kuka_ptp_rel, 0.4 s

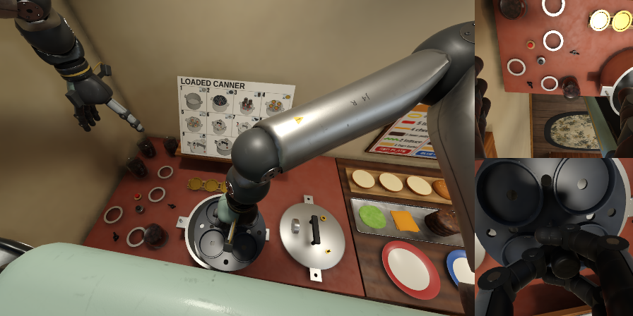R joints 104 4 -101 131 -67 0 127, 288 53 1077, 0 14 -99, 1 99 14, 6, tips 0 -5 143, 23 -6 134, 0 18 145, -23 -6 134. L joints -17 136 10 111 -60 36 -138, 461 426 1223, 0 0 -100, 0 -100 0, 126, tips 0 76 145, 23 -74 147, 0 -74 147, -23 -74 147. Torso joints 868. Base. Camera 128 15 1587, 59 9 -80, 16 -99 0

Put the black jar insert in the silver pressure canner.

R: PTP_REL {A1 -0.27, A2 -4.37, A3 1.14, A4 -1.51, A5 -0.51, A6 -0.10, A7 3.06}
R: GRIP(0.0)
L: PTP_REL {A1 -0.11, A2 0.13, A3 0.19, A4 0.03, A5 0.01, A6 0.03, A7 0.20}
